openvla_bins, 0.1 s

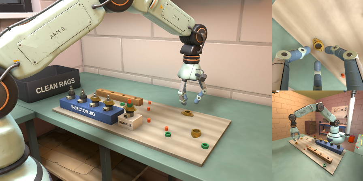R 207 37 870, 2 95 32, -96 -7 26, 40, tips 0 -28 146, 24 14 146, -24 14 146. Base. Camera 398, -2 -94 -33

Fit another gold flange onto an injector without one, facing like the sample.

128 130 129 128 128 128 72 128 128 128 128 128 128 128 128 128 128 128 128
